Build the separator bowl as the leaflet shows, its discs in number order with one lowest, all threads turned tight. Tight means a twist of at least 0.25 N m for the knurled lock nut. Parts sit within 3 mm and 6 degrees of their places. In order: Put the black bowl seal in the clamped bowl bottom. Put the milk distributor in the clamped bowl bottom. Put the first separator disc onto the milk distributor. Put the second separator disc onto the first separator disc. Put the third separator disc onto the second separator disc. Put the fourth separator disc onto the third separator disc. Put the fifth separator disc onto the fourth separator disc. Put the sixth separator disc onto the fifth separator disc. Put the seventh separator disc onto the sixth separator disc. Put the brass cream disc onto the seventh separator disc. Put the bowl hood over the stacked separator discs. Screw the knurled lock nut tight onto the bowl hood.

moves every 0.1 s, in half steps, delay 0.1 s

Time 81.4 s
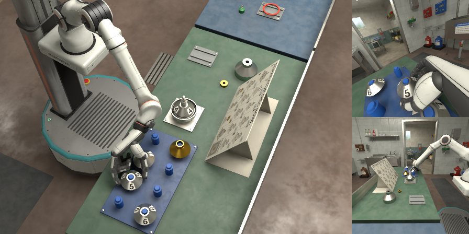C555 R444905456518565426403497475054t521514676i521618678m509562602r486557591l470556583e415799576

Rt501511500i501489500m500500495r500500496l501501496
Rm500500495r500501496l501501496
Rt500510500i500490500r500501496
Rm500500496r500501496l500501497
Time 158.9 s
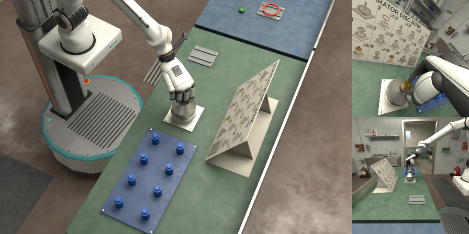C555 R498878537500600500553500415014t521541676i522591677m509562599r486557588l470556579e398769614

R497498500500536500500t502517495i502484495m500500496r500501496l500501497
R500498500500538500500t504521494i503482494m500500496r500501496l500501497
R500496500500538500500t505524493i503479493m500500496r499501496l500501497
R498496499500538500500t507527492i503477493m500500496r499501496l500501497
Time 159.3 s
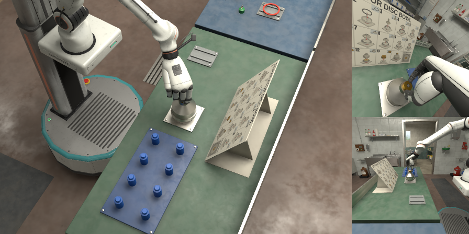C555 R498878537501600501528501404012t517542676i523589677m509562593r486558583l470558575e401770614

R498496499500538500500t509530490i504474491m500501497
R499496502499538502500t510531490m500501497r500502498l500501498
R499496502499538502500m500502498l500501499
R499496502500538500500t512531490r500502499
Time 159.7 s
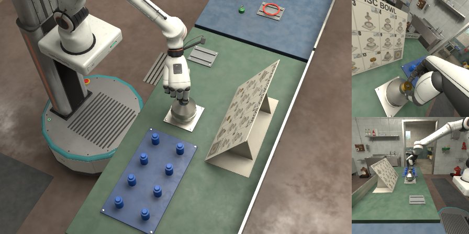C555 R498878537501600500501500400011t515543676i524588677m509563590r486560580l469559572e407773613

R497496500500538500500
R496498502502536501500t515530490
R496498502502528501500t517530490r499501499
R496498502500520503500
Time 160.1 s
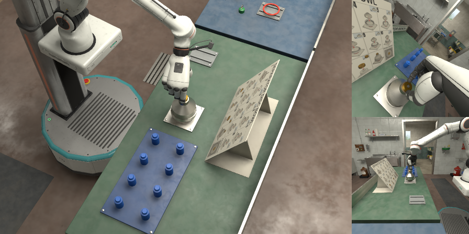C555 R498878537501600500477501403011t512544675i525588677m509564589r486561580l469559572e412776612

R497498500500494500500t519530490
hold
Rt520530490
hold
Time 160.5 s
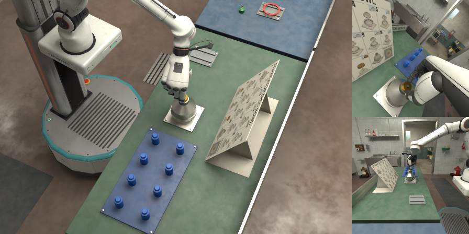C555 R497878537501600500480501402012t515543676i524588677m509564589r485561579l469559572e411775612

hold
R502498501500510500500t519531489i502475491
R503496502500520500500
R507496501500524500500
R510496497500522500500
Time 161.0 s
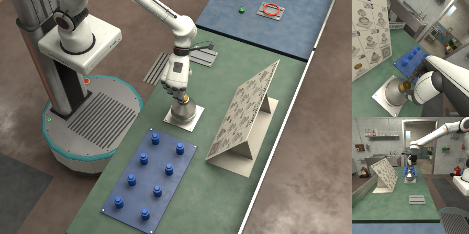C555 R496878537501600501471501404010t518545675i523588677m509564589r485561579l469559572e414777611

Rt506527490i503474490
R510496497498504499500
hold
hold
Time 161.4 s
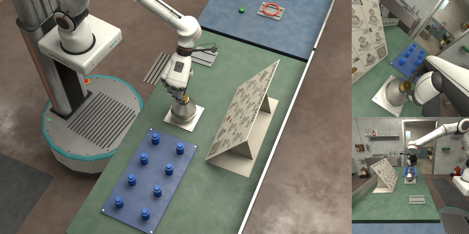C555 R497878537500600500464500407009t514546674i522588677m509564589r485561579l469559572e416778611

R507494498t508520494i503480493
R507492498t503507498i501493498
Rt500499500i500501500
R507492498i500501500
R504492498t501498500i500501500
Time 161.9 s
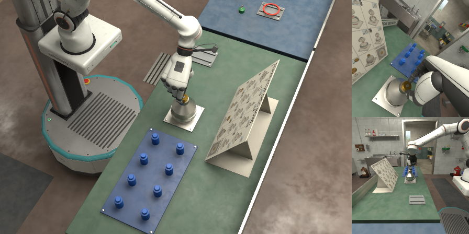C555 R498878537500600500464500407012t512544675i522590677m509564589r485561579l469559572e416778611

R500494500500494500500i501501500
R498496499500462500500t503493501i500504500m500499502r500499502l500499502
R497498498500426500500t507491501i500508500m500501505
R494498501501412498500t508491502m500497511r500497508l501497507
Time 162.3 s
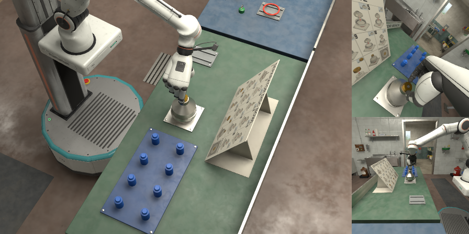C555 R498877537500600500483500401018t514539675i522594677m509563590r485560581l468559573e410774613

R496496502500412497500t505496501i500503501m500497511r500498506l501499504
R497498500500426497500m499499509l501498507
R497498500500444497500m499500503r500500503l501499506
R497498500501452498500m500501503r500500503
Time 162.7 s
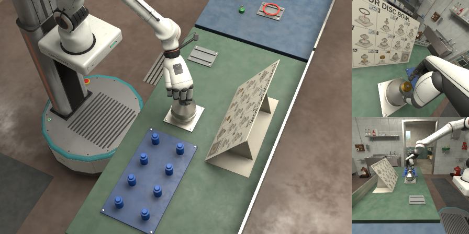C555 R498877537499600500541501409026t521533676i522599678m509561603r486558587l469556580e399769614

R496498502501456498500r500500503
R497496500501474496500r500500503l501500502
Rm500500501r500500503
hold
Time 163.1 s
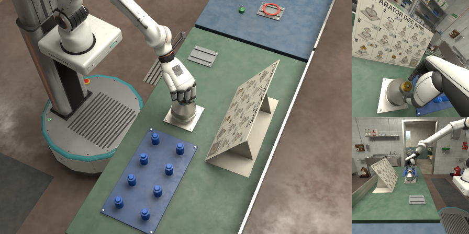C555 R498877537500600500563500422026t521533676i522599678m509562605r486558592l470556585e396769614

Rr500499502
Rt500502500i499499499
R496502499t501504500i500495499r500499500l500500499
R496504499t501502500i500499500
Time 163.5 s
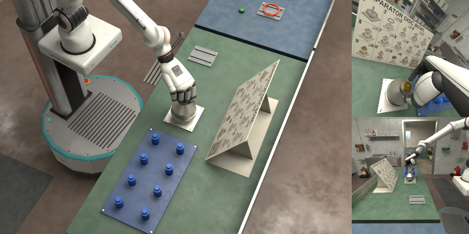C555 R498877537501600501563500422023t521535676i522598678m509561605r486557594l470556585e396769614

Rt500504499i500496499r500500499
Rt500499500i499501500r500501501
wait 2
Rt500502500i500498500
Rt500504500i500496500
hold
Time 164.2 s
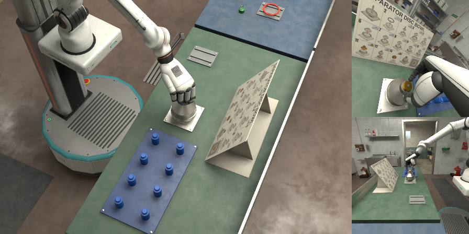C555 R498878537501600501563500422021t521537676i521596678m509561605r486557594l470556584e396769613

Rt500503500i500496500
Rt500503500i500496500
Ri500496500
Rt500499500i500501500
Rt501510498i502489497m500500498r500500498l501500499
Rt502522494i503477493m500500496r500500496l501500496
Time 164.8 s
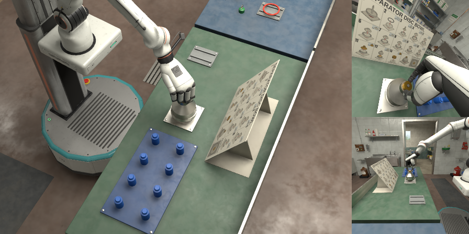C555 R498878537501600501563500422015t522541676i522592678m509561605r486557594l470556584e396769613

Rt503531490i505469489m500500495r500500496
R497498500500504500500t503529490m500500495r500500496l501501496
R497498500500518500500t503530490i505470489m500500495r500500496l501501496
R497496500497532500500m500500496r500500496
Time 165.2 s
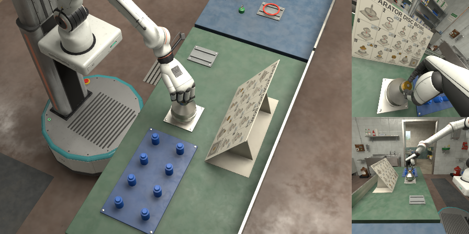C555 R498878536501600501558500419012t521543676i523590678m509562598r486557588l470557579e397769614

R497496500497538500500t504530490m500500496r500501496l500501497
R497496500500538500500m500500496r500501496l500501497
R498496499500538500500t507523493i503478493m500500496r500501496l500501497
R500496500499538502500t508524493m500500496r500501496l500501497
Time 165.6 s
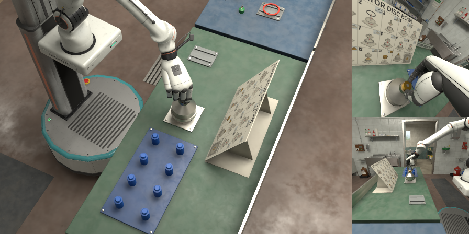C555 R497878536501600501533500406011t517542676i523588677m510562593r486558583l470558575e400770614

R502496501499538502500t509528491i503476492m500501497
R500496500500538500500t510531490i503473490r499502498l500501498
R500496500500538500500t512532489i503474490m500502498
R502496501500538500500t514531489r499502499
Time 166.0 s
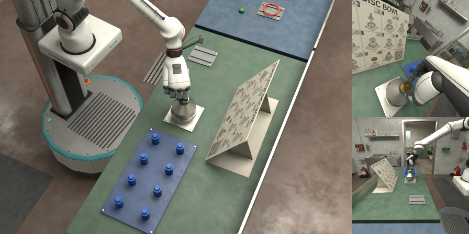C555 R497878536501600500505500400011t514543676i522587677m510563590r486560580l469559572e405772614

R502496501502538501500t515531490r500502499
R499496502502536501500t518531490
R503496502500528500500
R508496499500518500500t509529490i504475490
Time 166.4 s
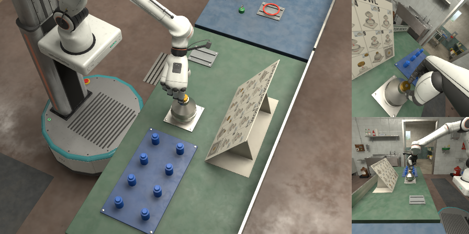C555 R496878537501600500479500402009t515544675i522585676m510564588r486561580l469559572e411775612

R508496499500512500500
R508494499500512500500
R508494499500512500500
R507494501500514500500
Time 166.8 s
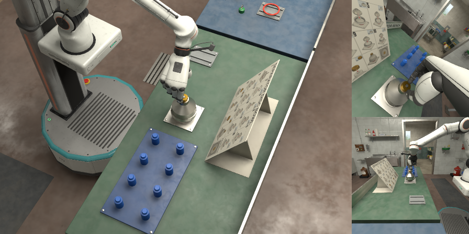C555 R496878537500600500469500405008t511545675i522585676m510564588r486561580l469559572e414777611

R507494501501522498500t513527491
R506494499501532498500
R506494499501536498500
R507494501501536498500t516526492
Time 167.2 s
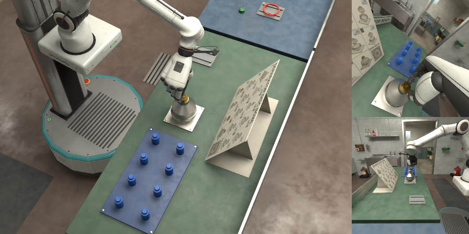C555 R496878536501600500449500414006t508547674i522584676m510564588r486561580l469559572e419781609

R507494501503538500500
R507494501502538501500t519525493
R507494501500538500500
R506494502501536498500t522524493
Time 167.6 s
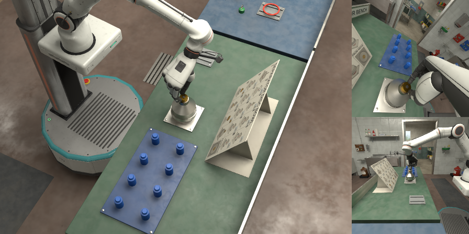C555 R496878537500600499427500432003t506550673i522584676m510564588r486561580l469559572e426787606

R507496501501528498500t517522493
R509496495501516498500t516524492i505473490
R509496492501512498500
R508496493501512498500
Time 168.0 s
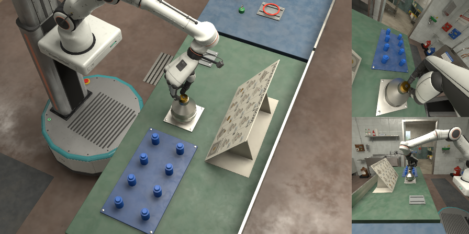C555 R496877537500600500417500445000t510561670i523584677m510564588r486561580l469559572e429792604

R509502495501510498500
R509504495500512500500t513515496i504472489
R509502495500522500500
R509504495501532498500
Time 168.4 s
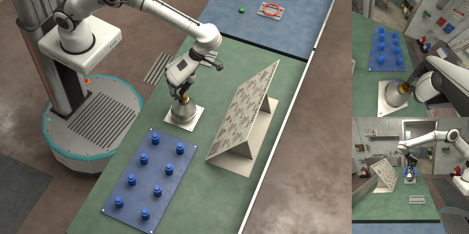C555 R496877537500600500410500456000t509562670i523582677m510564588r486561580l469559572e432796601

R508504496500536497500t514512497i504476491
R510504497500536497500t514506499i503480493m500500502r499500500l500500501
R510504497501536498500t515501501i502486495m500499503r500499502l501500502
R510504497501532498500t515495503i502490497m499499504r500499503l501499503
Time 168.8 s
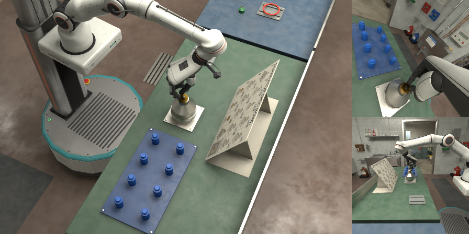C555 R496877537500600499401500483000t507565669i523581677m510564590r486561580l469559573e437805596

R510504497501518498500m499499504r500499503l501499503
R510502497502506497500
Rt515494504m500500503r500499502l501499502
Rt515495504i501487496
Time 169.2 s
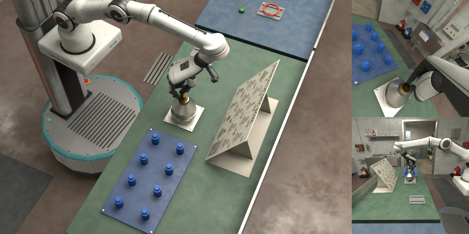C555 R496877537500600500400500491000t507567669i524583677m509562594r486560584l469558576e438809595

Rt510495503
Rt509488505i500495498m500500503r500499502l501499502
Rt507476506i499508500r500500504l501498504
R507500498t506469507i499515501m500500503r499501505l501497505
R505500496t507469507i498515501m500500503r499501505
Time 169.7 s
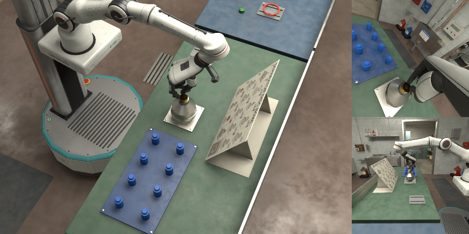C555 R497876537501600500400501491004t510551673i522591677m509562598r486559588l470555580e438809595

R501504498t513475504m500500503r500500503l500500503
R497498500500496500500t512490502i499503500m500500503r500499502
R496492502500474500500t507500501m500500503
R496494502500454500500t501504500m500500503r500499501l500501502
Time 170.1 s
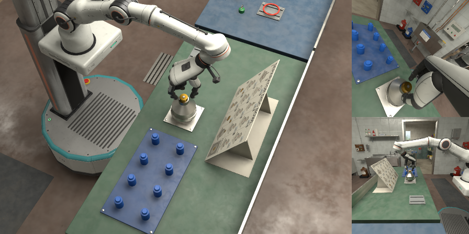C555 R497877536500600500401500483030t523529677i521600678m509562602r486559592l470555583e438807596

R496496502500444500500t499504500m500500503r500499501
R497498500498436499500i500499500r500499501
R497498500498426499500t499501500m499500502r500499501
R496496502498418499500
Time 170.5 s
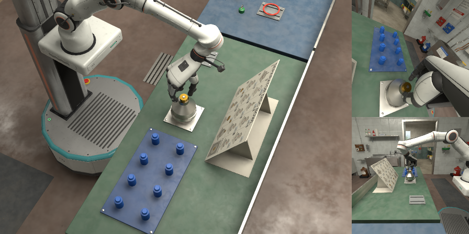C555 R497877536500600501420500440026t522533677i521600678m509562605r486558593l469555585e429791604

R497496500498414499500m500500501
R497496500498412499500
R497496500498410499500
R497496500498408499500
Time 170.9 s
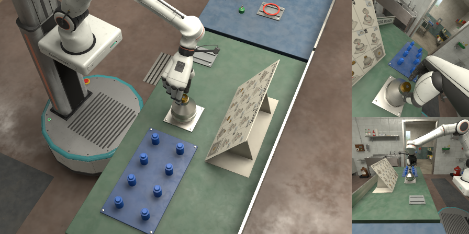C555 R497877537500600501474501403026t521533677i521600678m509562605r486557593l469555585e413776612

R496498502498408499500
R496498502498414499500
R497498500500428497500
R497498500501440498500
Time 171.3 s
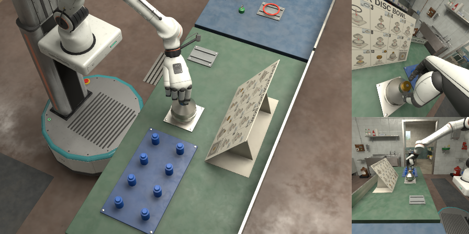C555 R497877537499600500536501407026t521533677i521600678m509562605r486557593l469555585e400770614

R496496499500450497500
R496496499500470497500
hold
hold
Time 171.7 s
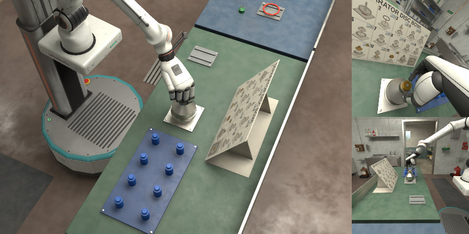C555 R497877537499600500557500418026t521533677i521600678m509562605r486557593l469555585e397768614

hold
R500500500501500498500t500502500i500498500
R503504500501500496500
hold
hold
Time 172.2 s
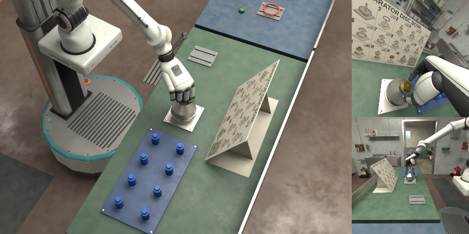C555 R498878537501600501557500418024t521535677i522598678m509562605r486557593l469555585e397769614

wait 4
R499498502
hold
hold
hold
Rt500506500i500494500
hold
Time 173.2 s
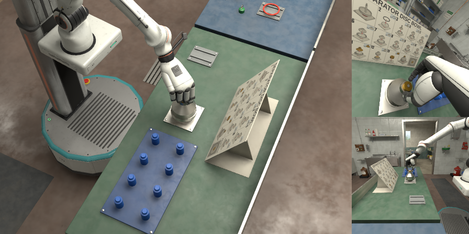C555 R498878537502600500557500418022t521536677i522597678m509562605r486557593l469555585e397769614

Rt500506500i500494500
Rt500501500i500494500
Rt500501499i500498499
Rt501513496i502488496m500500498r500500498l501500498
Rt502525492i503477492m500499495r500500496l501501496
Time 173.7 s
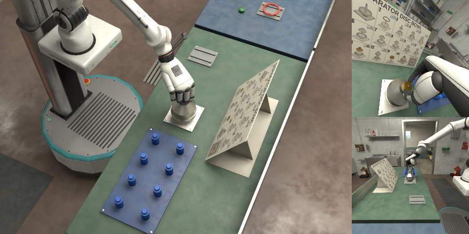C555 R498878537502600500557500418016t521540677i522592678m509562605r486557593l469555585e397769614

Rt503533489i505469489r500500496
R498496503500508500500m500500495r500500496l501501496
R497496500500524500500m500500495r500500496l501501496
R497496500500534500500r500501496
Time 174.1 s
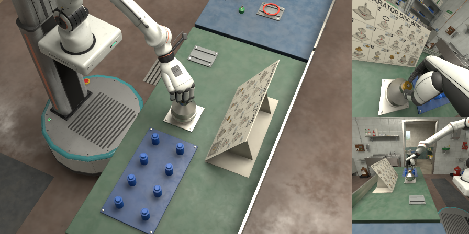C555 R498878537501600501553500415012t520542676i523591678m509562599r486557588l470557580e398769614

R497496500500536500500m500500496r500501496l500501497
R497496500500538500500t506528491i503472490m500500496r500501496l500501497
R500496500499538502500t507530491i503472490m500500496r500501496l500501497
R500496500500536503500t508531489i504471489m500500496r500501496l500501497
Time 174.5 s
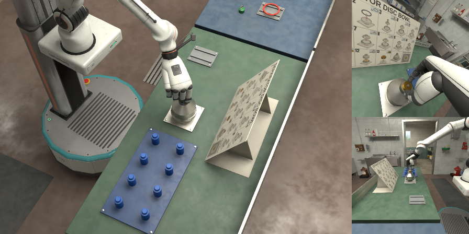C555 R498878537502600501528500404012t517542676i522589677m509562594r486558583l469558576e402770614

R499496502502536501500t510532489m500501497l500501497
R499496502500536500500t512532489i505473490r499502498
R499496502500538500500m500502498
R499496502502538501500
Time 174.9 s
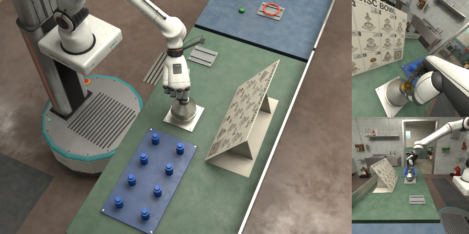C555 R498878537502600500501500400011t515543676i523588677m510563590r486560580l469559572e407773613

R499496502502538501500
R496496502500532503500t515531490i503472489r500501499
R496496502500522503500
R497498500500498500500t518531490
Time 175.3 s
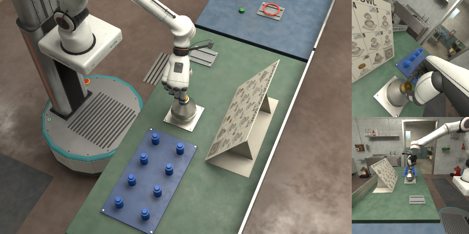C555 R498878537502600500477500403011t513544675i525589678m510564589r486561579l469559572e412776612

hold
Rt520531490
hold
hold
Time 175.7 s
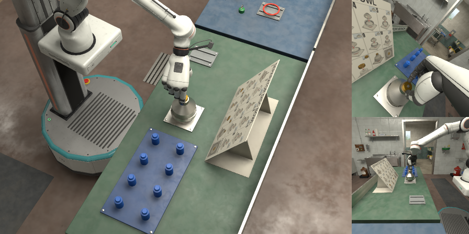C555 R498878537502600500481501402011t514543676i524589678m510564589r486561579l469559572e411775612

R497496500t516527491i501476491
Rt507511498i500490497
R497494500t500499500i501500500
R496490502t500499500i501501500
R499466502t500499500i501501500
R495440504t500498500i500501500
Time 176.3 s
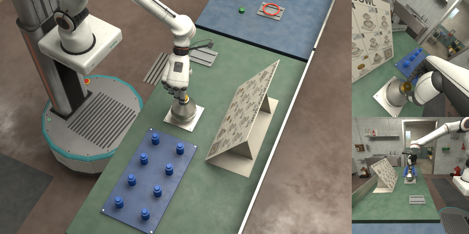C555 R498875537502600500480500402014t514542676i524590678m510564589r486561579l469559572e410775613

R476420512t502494500i500506500m500499504r500499502l500499502
R456412521t504489500i498512500m500498509r501495505l501496504
R431426533t505485500i498517500m500497511r500497509l500499506
R417448539t504486501i498515501m499499510r500499506l501499504
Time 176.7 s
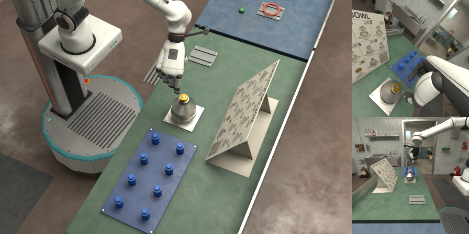C555 R489858541502600500479500402030t518531676i523602678m510561597r486557584l469556576e399768619

R425468535t503491501i499509500m499500507r500500504l500501505
R448480525502500501500i499503500r500500503l501498506
R473492512m500501502r500500503
R490498503r500500503l501499503
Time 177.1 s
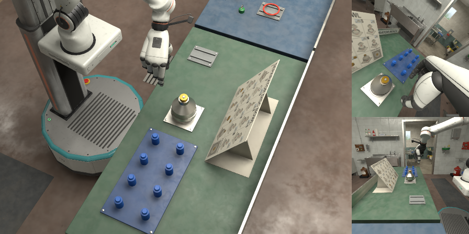C555 R478852546503600500480500402043t521522677i522611678m509562604r486557590l469555583e387764624

R497502500m500500501r500500503
Rr500500503
hold
hold
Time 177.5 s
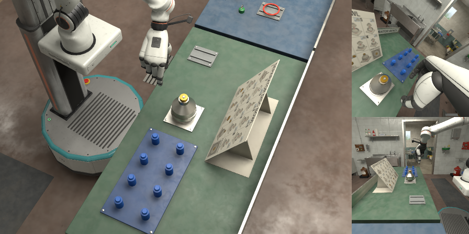C555 R477853546502600500479501402043t521522677i522611678m509562605r486557593l470556584e387764624

hold
hold
hold
hold
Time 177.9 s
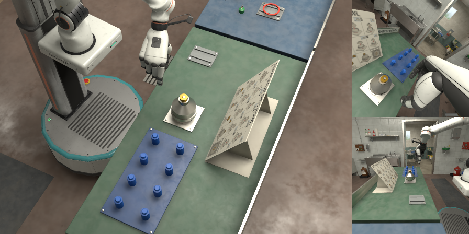C555 R477853546502600500479501402043t521522677i522611678m509562605r486557594l470556584e387764624

hold
hold
hold
hold
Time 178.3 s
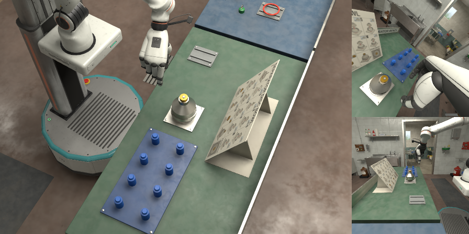C555 R477853546502600500479501402043t521522677i522611678m509562605r486557594l470556584e387764624

done
